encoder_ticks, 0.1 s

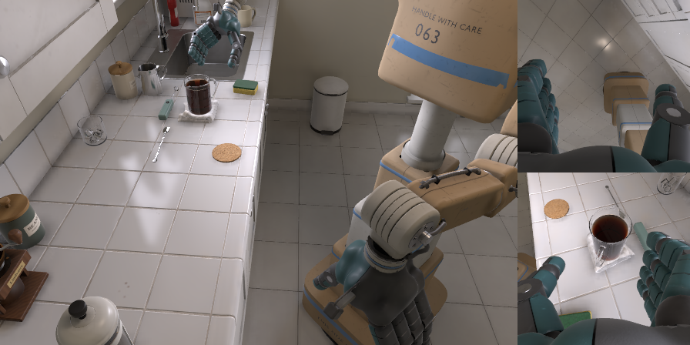R joints -28 77 44 157 -71 -19, 259 -768 180, 68 35 -64, 45 -89 0, 122, tips 0 -76 181, 43 72 184, 14 72 184, -14 72 184, -43 72 184. L joints 51 14 59 16 -108 98, 653 241 182, 0 0 -100, 0 -100 0, 156, tips 0 97 180, 43 -93 183, 14 -93 183, -14 -93 183, -43 -93 183. Torso joints 742. Camera 999 372 817, -48 -57 -67, -76 65 0
1725,2919,2554,3835,1236,1828,122,0,-76,181,43,72,184,14,72,184,-14,72,184,-43,72,184,2626,2206,2715,2230,820,3160,156,0,97,180,43,-93,183,14,-93,183,-14,-93,183,-43,-93,183,742

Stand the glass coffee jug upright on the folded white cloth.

1728,2921,2545,3833,1223,1827,122,0,-76,181,43,72,184,14,72,184,-14,72,184,-43,73,183,2626,2206,2715,2229,820,3160,156,0,97,180,43,-93,183,14,-93,183,-14,-93,183,-43,-93,183,742
